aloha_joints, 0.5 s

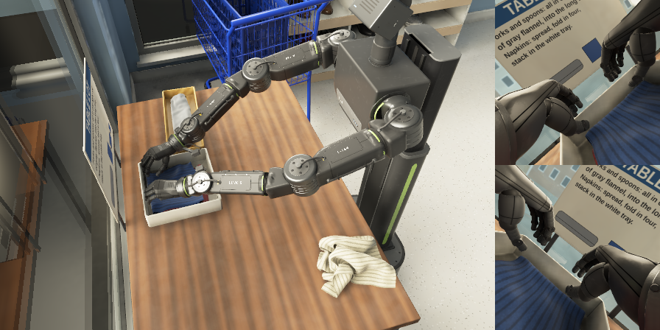R joints 79 9 -107 37 12 -9 97, 792 -56 879, 48 24 -84, 83 19 53, 24, tips 13 21 104, 18 58 105, 3 58 105, -10 58 102, -23 60 92. L joints 73 9 -88 37 26 -12 63, 791 47 880, 49 -24 -84, -83 19 -53, 24, tips 13 -21 105, 17 -57 105, 3 -58 106, -11 -58 102, -23 -60 92. Torso joints 682. Base. Camera 671 916 1906, -14 -66 -74, -97 25 -3
[1.271, 0.159, -1.527, 0.648, 0.461, -0.204, 1.093, 0.30, 0.013, -0.021, 0.105, 0.017, -0.057, 0.105, 0.003, -0.058, 0.106, -0.011, -0.058, 0.102, -0.023, -0.060, 0.092, 1.377, 0.161, -1.874, 0.649, 0.207, -0.151, 1.684, 0.30, 0.013, 0.021, 0.104, 0.018, 0.058, 0.105, 0.003, 0.058, 0.105, -0.010, 0.058, 0.102, -0.023, 0.060, 0.092, 0.682, 0.000, 0.000, 0.000]

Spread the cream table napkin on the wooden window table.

[1.312, 0.323, -1.481, 0.996, 0.426, -0.405, 1.130, 0.30, 0.013, -0.021, 0.105, 0.017, -0.057, 0.105, 0.003, -0.058, 0.106, -0.011, -0.058, 0.102, -0.023, -0.060, 0.091, 1.543, 0.303, -1.985, 0.993, 0.253, -0.302, 1.765, 0.30, 0.012, 0.020, 0.105, 0.018, 0.057, 0.105, 0.003, 0.058, 0.105, -0.011, 0.058, 0.103, -0.024, 0.060, 0.092, 0.683, 0.000, 0.000, 0.000]
